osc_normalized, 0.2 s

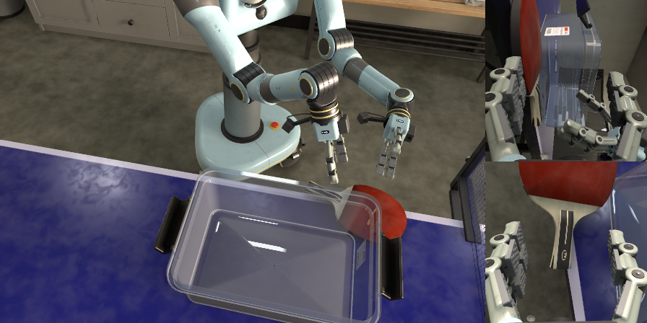R 688 -183 90, 50 0 -87, 58 -74 33, 80. L 737 -43 71, 60 -80 0, 0 0 100, 80. Camera 1049 -696 885, -51 34 -79, 55 84 1

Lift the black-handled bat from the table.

[0.000, 0.000, 0.000, 0.000, 0.000, 0.000, -0.53, 0.004, -0.001, -0.083, 0.000, 0.000, 0.000, -0.54]
